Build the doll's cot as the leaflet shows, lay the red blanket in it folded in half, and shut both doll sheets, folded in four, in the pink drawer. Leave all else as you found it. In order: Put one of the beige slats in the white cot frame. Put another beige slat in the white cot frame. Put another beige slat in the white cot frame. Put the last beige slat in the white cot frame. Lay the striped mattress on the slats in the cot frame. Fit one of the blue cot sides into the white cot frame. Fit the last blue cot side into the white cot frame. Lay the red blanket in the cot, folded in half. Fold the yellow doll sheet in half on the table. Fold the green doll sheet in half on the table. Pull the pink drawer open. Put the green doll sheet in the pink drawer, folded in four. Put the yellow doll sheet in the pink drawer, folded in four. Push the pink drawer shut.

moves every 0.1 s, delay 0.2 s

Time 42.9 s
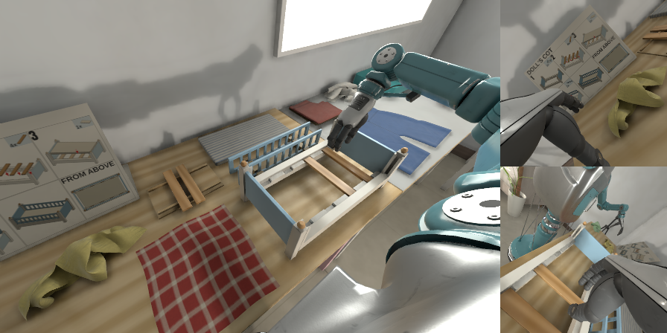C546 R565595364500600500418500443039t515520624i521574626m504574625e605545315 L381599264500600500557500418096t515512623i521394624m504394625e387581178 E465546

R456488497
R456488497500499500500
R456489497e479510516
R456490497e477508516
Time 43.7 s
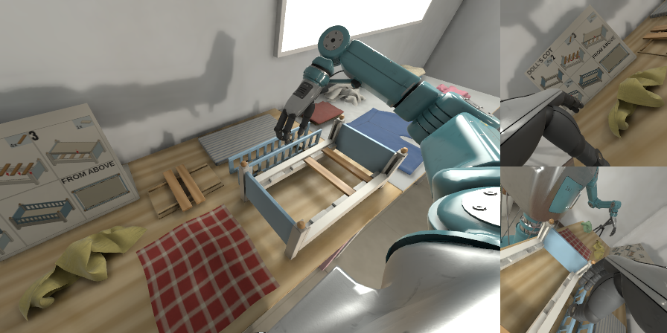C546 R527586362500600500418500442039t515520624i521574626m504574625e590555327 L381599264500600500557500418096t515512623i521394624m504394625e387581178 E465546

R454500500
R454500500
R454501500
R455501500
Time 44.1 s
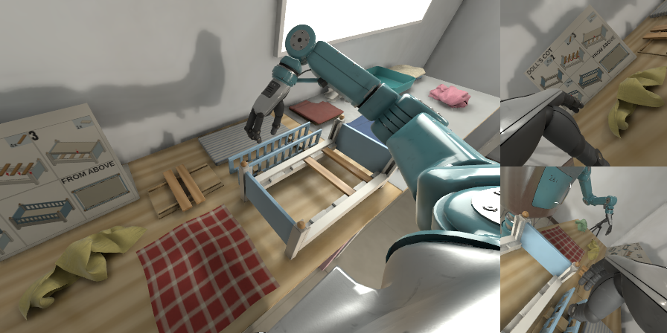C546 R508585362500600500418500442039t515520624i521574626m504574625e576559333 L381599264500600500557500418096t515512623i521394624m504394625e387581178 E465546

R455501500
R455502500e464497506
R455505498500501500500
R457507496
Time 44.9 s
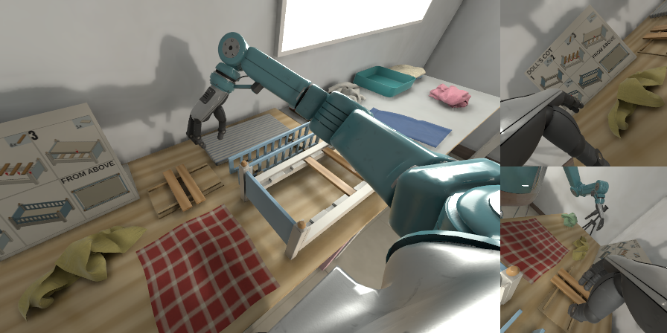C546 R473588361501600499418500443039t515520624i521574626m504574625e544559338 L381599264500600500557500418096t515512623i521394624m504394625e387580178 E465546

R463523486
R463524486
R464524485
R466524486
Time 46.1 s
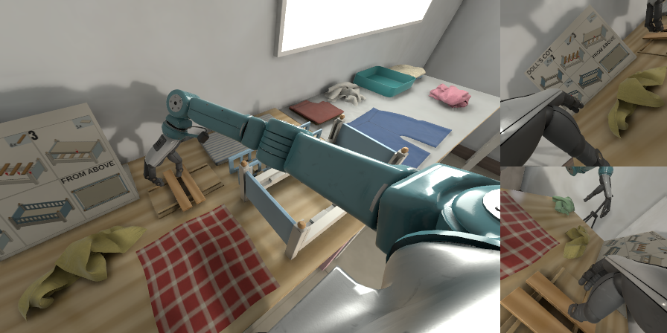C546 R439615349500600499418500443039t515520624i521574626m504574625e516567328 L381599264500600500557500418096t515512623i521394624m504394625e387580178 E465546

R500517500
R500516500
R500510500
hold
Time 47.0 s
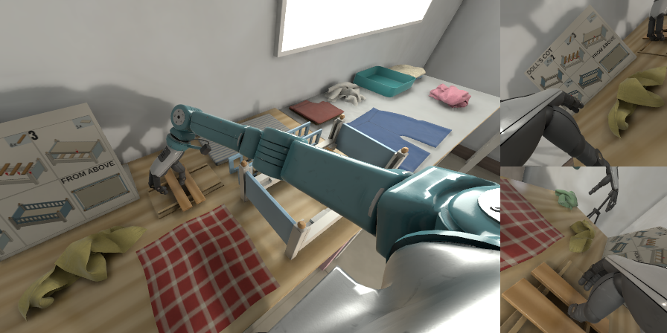C546 R439625349500600500418500443039t515520624i521574626m504574625e514570325 L381599264500600500557500418096t515512623i521394624m504394625e387580178 E465546

R500505500
R499504500
R499503500
R499503499
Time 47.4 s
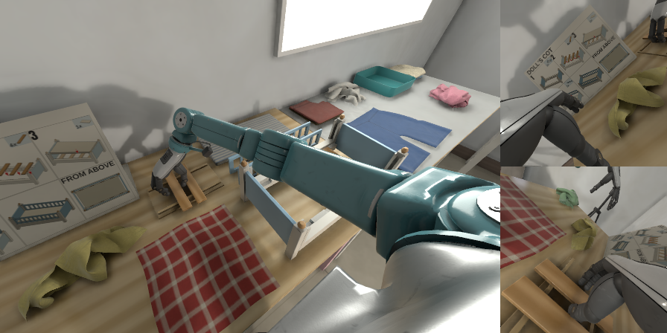C546 R440627349500600499418500443039t515520624i521574626m504574625e514571325 L381599264500600500557500418096t515512623i521394624m504394625e387580178 E465546

R499503499
R499502499
R499501499
hold
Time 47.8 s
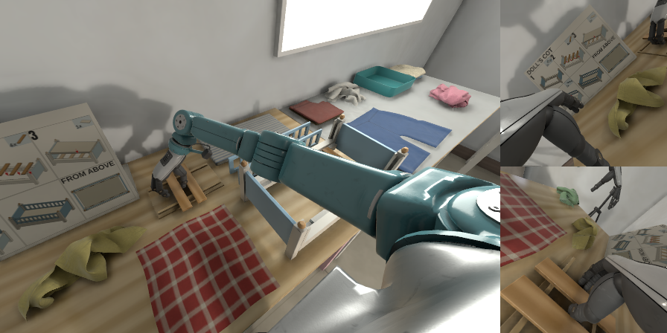C546 R439629349500600499418500443039t515520624i521574626m504574625e513571324 L381599264500600500557500418096t515512623i521394624m504394625e387580178 E465546

hold
Rt500503500i500497500m500498500
Rt500505500i500495500m500495500
Ri500495500
Rt500505500i500494500m500495500
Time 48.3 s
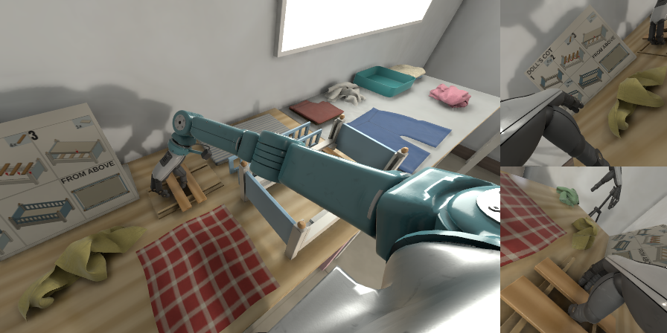C546 R439629349500600499418500443039t515520624i521573625m504574625e513571324 L381599264500600500557500418096t515512623i521394624m504394625e387580178 E465546

Rt500505500i500494500m500495500
Rt500505500i500494500
Rt500501500i500498500m500501500
Rt501508498i500494498m500499499
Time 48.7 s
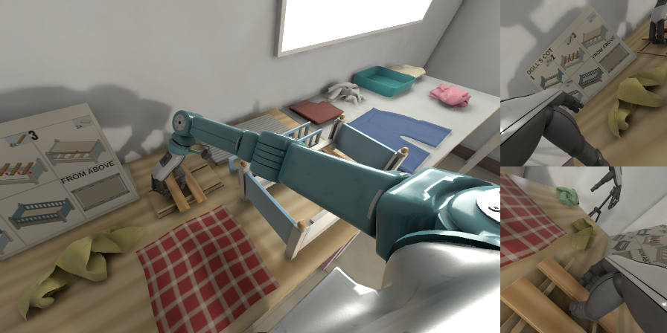C546 R439629349500600499418500443028t515525625i521568626m504567625e513571324 L381599264500600500557500418096t515512623i521394624m504394625e387580178 E465546

Rt501516495i500490496m500496498
Rt502521494i500486496m500494498
Rm500494498
Rm500494498
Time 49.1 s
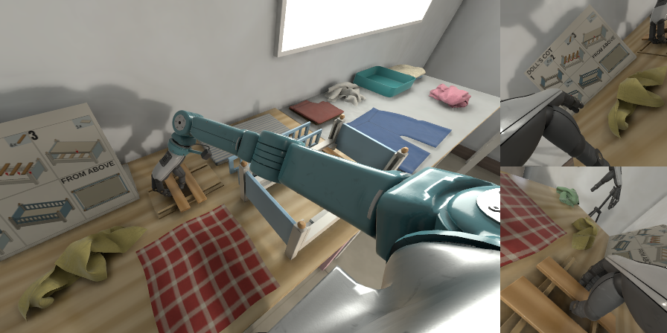C546 R439629349500600499418500443026t515526624i521566625m504567625e513571324 L381599264500600500557500418096t515512623i521394624m504394625e387580178 E465546

Ri499487496
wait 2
R500494501
R500487501e506494506
R500482500e508493507
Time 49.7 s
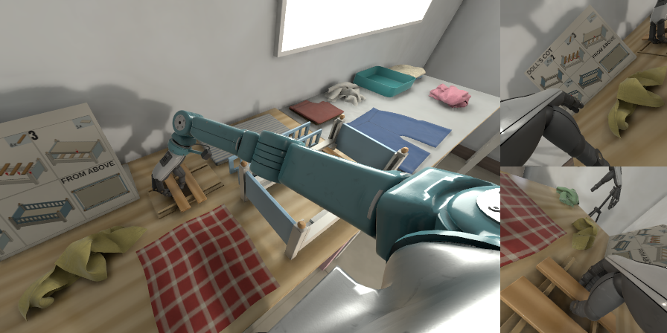C546 R439629349500600499418500443025t515526624i521566625m504566625e513571324 L381599264500600500557500418096t515512623i521394624m504394625e387580178 E465546

R502482500
R505476502
R509469504
R514463506
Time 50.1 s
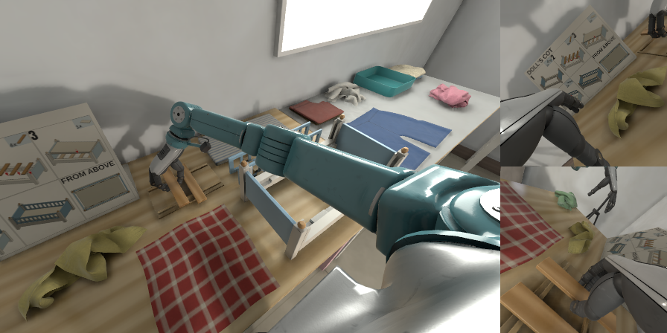C546 R440621349500600500418500443025t515526624i521566625m504566625e515569327 L381599264500600500557500418096t515512623i521394624m504394625e387580178 E465546

R517461506
R519460507
R520462507
R523466509
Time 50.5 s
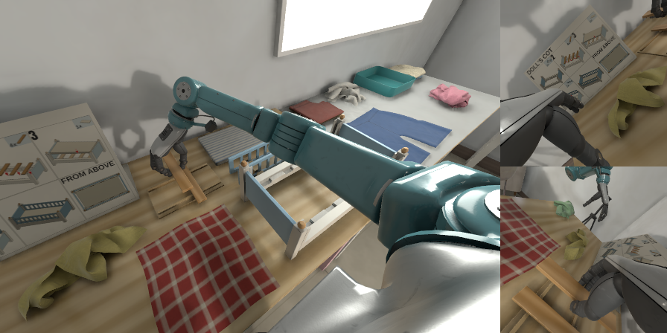C546 R446606351500600500418500443025t515526624i521566625m504566625e522565331 L381599264500600500557500418096t515512623i521394624m504394625e387580178 E465546

R526472511
R530479514e523489508
R533484517500500500500
R537490519
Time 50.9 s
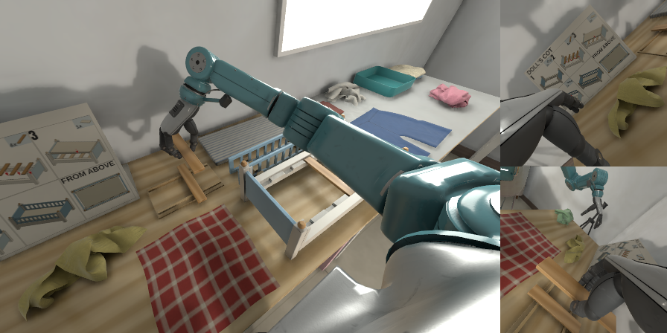C546 R454593355500600500418500443025t515526624i521566625m504566625e530561335 L381599264500600500557500418096t515512623i521394624m504394625e387580178 E465546

R539493520
R540495520
R540495520
R540495520
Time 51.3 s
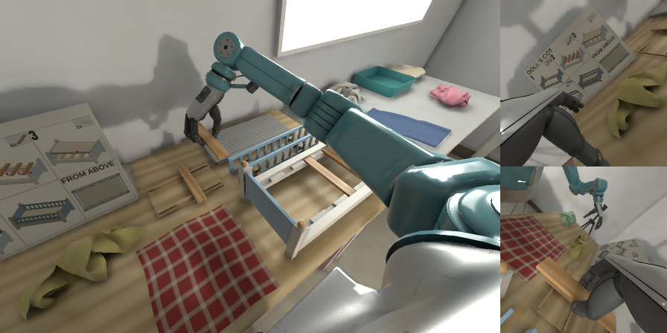C546 R472588363500600500418500443025t515526624i521566625m504566625e541558338 L381599264500600500557500418096t515512623i521394624m504394625e387581178 E465546

R539494519500501500500
R539495515
R539497509
R538499500e532499497
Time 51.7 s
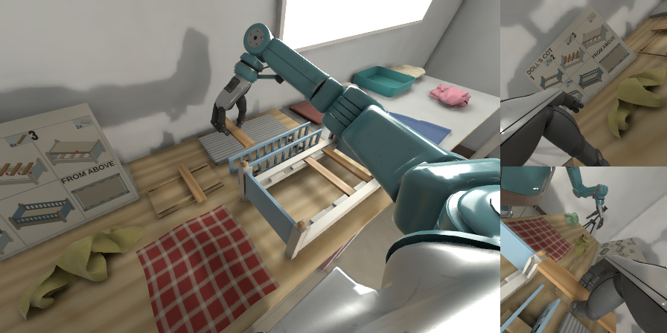C546 R489586371499600500417499444025t515526624i521566625m504566625e551557338 L381599264500600500557500418096t515512623i521394624m504394625e387581178 E465546

R537500492
R537502483
R537503477
R536504474
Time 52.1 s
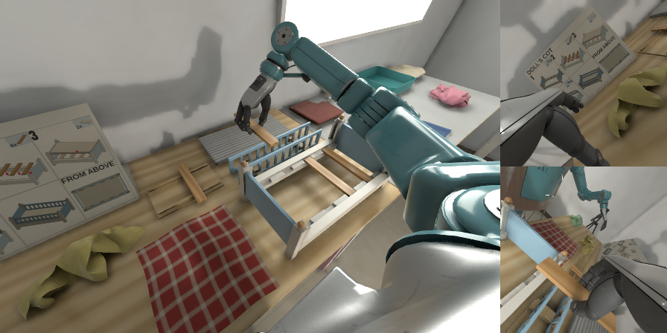C546 R503585371499600500417500444025t515526624i521566625m504566625e565557337 L381599264500600500557500418096t515512623i521394624m504394625e387581178 E465546

R536504473
R536504473
R536504473
R535504474
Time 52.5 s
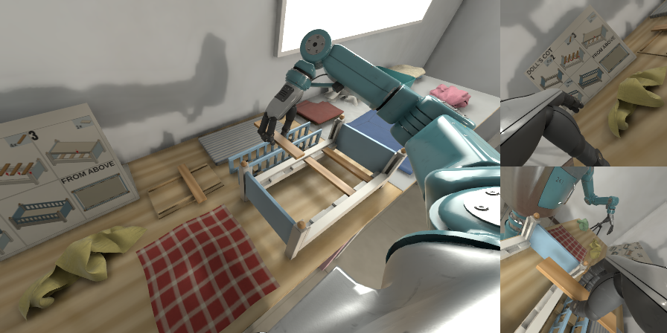C546 R520587359500600501417500444025t515526624i521566625m504566625e584558330 L381599264500600500557500418096t515512623i521394624m504394625e387581178 E465546

R534505474
R531510477
R525514481
R517516488
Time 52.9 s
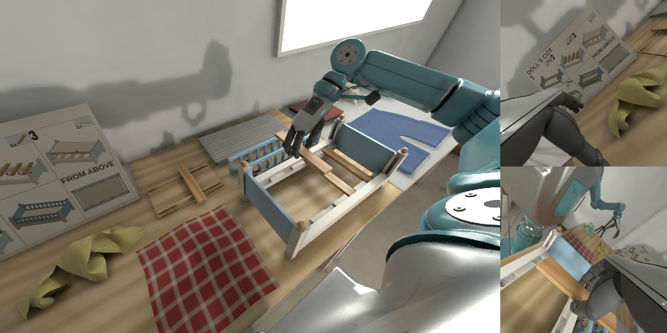C546 R535589348500600501417500444025t515526624i521566625m504566625e602549318 L381599264500600500557500418096t515512623i521394624m504394625e387581178 E465546

R510515493
R506516496
R504518497
R502520498
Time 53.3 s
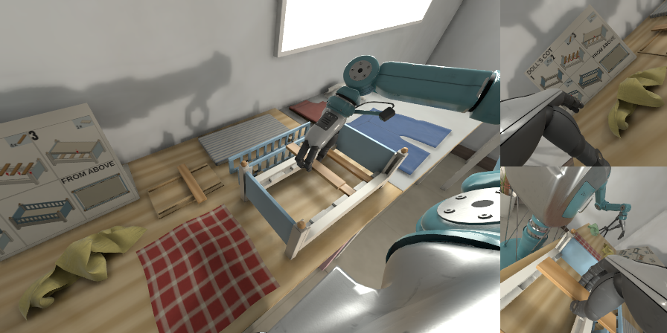C546 R541595344500600500417500444025t515526624i521566625m504566625e608540311 L381599264500600500557500418096t515512623i521394624m504394625e387581178 E465546

R501521499
R500522500
R500522500
R500522500
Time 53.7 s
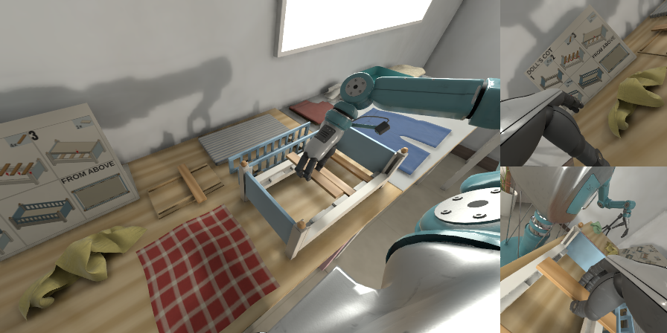C546 R542605343500600500417500444025t515526624i521566625m504566625e609540311 L381599264500600500557500418096t515512623i521394624m504394625e387581178 E465546

R500521500
R500514500
hold
hold
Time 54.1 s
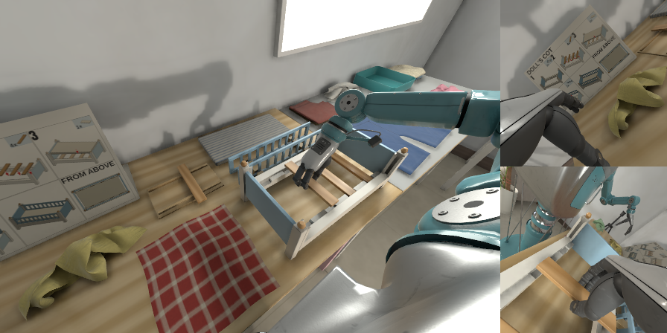C546 R542613343500600500417500444025t515526624i521566625m504566625e608543312 L381599264500600500557500418096t515512623i521394624m504394625e387581178 E465546

hold
R501501500
R502504501499500499500
R502505501
R501505501t504520495i499487496
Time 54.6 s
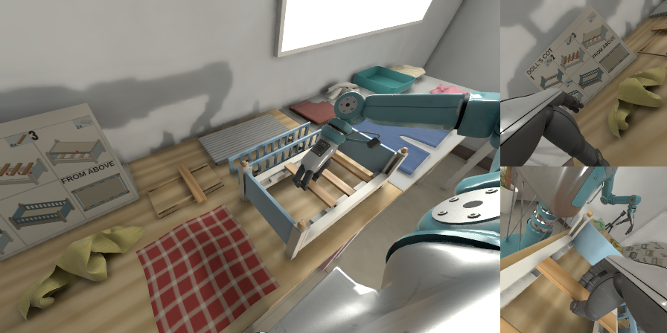C546 R542614343500600500417500444025t515526624i521566625m504566625e607544312 L381599264500600500557500418096t515512623i521394624m504394625e387581178 E465546

R501505500
R501506500
R500506500
R500506500
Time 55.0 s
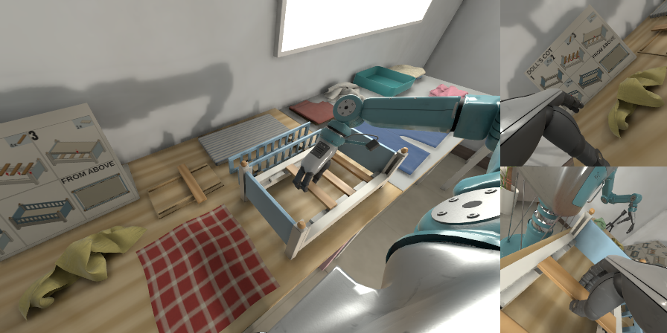C546 R543616343501600499417500444025t516526624i521566625m504566625e607545313 L381599264500600500557500418096t515512623i521394624m504394625e387581178 E465546

R500505500t501520494
R500505500
R500505500
R500506500
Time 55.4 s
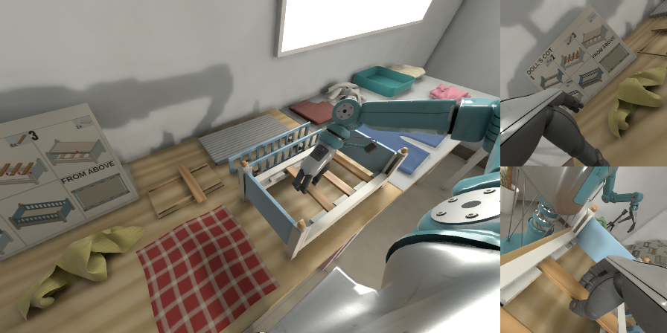C546 R543619343500600499417500444024t516526625i520566625m504566625e607546313 L381599264500600500557500418096t515512623i521394624m504394625e387581178 E465546

R500506500
Rt501512496i500491497m500495499
hold
Rm500497500
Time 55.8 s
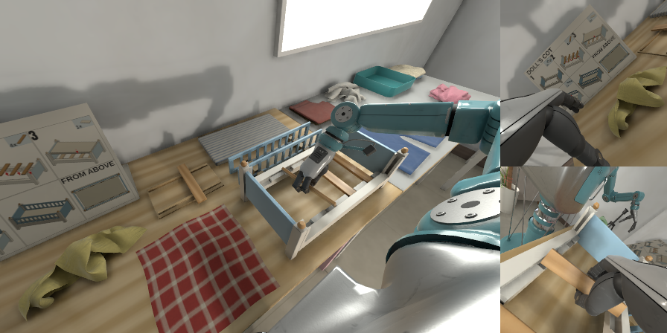C546 R543621343501600499417500444000t517543620i520555622m504561623e606547313 L381599264500600500557500418096t515512623i521394624m504394625e387581177 E465546

R500500500t500505499i500495499m500498500
R500499500i500494499m500498500
R500497500t500506498m500497500
R501496501500501500500t501507498i500493498m500497500
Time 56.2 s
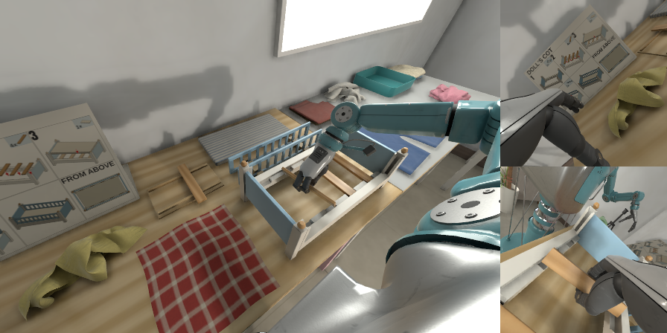C546 R543621343501600499417500444000t517543620i520554622m504558623e606547313 L381599264500600500557500418096t515512623i521394624m504394625e387581178 E465546

R502497501500502500500i500492498
R503498502500503500500t501508497m500498499
R504499503500504500500t501509497i499491497m500498500
R505500503500505500500m500497500
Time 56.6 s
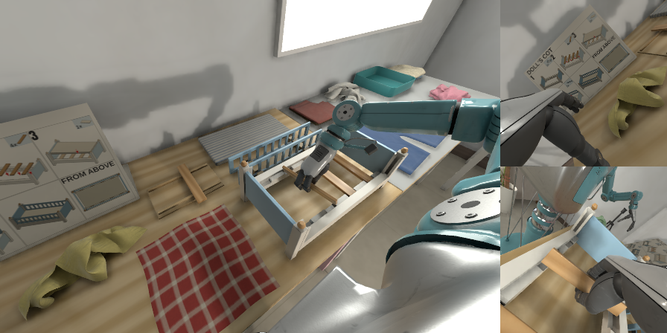C546 R543620343501600499416500445000t516544621i521553624m504555623e607546313 L381599264500600500557500418096t515512623i521394624m504394625e387581178 E465546

R505500503500505500500
R504500503501505500500t501510496i500490496
R504500503501505500500m500498499
R504500502
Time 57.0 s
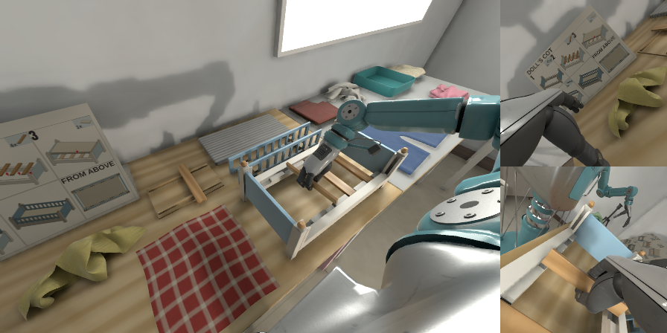C546 R545619345500600499413500451000t516544621i520553624m504553623e608544312 L381599264500600500557500418096t515512623i521394624m504394625e387581178 E465546

R502500501500502501500
hold
R500500500500500500500
hold
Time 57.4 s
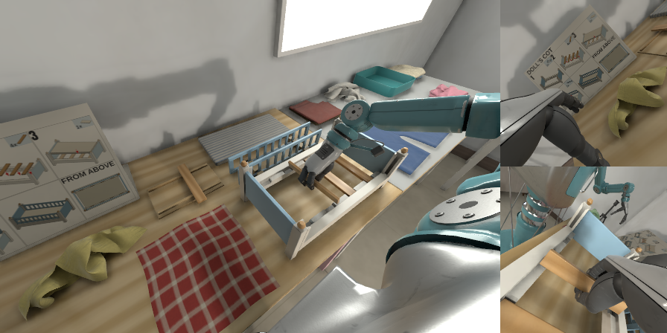C546 R546620345500600500410500455000t516544621i522552624m504552623e608542311 L381599264500600500557500418096t515512623i521394624m504394625e387581178 E465546

hold
R499500500502500497500
R499500499505501493500
R499500499506501492500
R499500499506501492500
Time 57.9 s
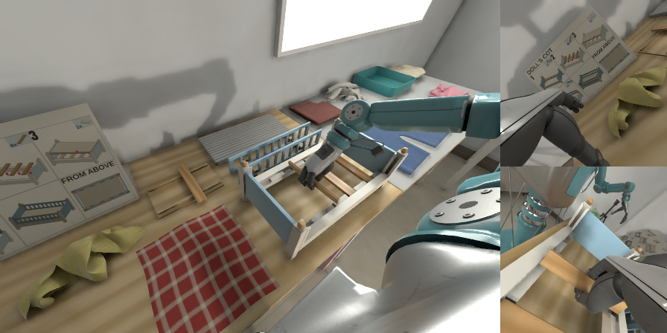C546 R546620345502600501411502455000t516544621i522552624m504552623e608542311 L381599264500600500557500418096t515512623i521394624m504394625e387581178 E465546

R499500499505501492500
R500500499505500492500
R500500499506500492500
R499500500506501491500
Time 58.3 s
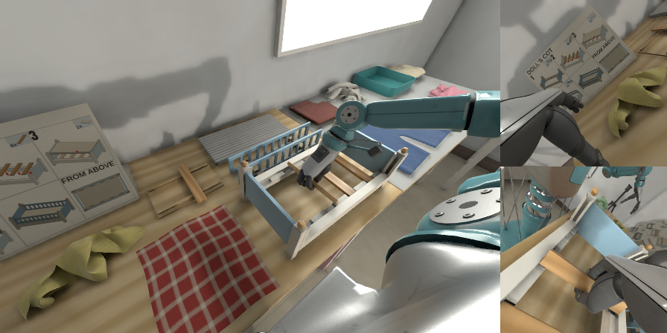C546 R546620345514599509411516457000t516544621i522552624m504552623e608541311 L381599264500600500557500418096t515512623i521394624m504394625e387581178 E465546

R499500500506501491500
R499500499505501492500
R499500499505501492500
R499501499506501492500
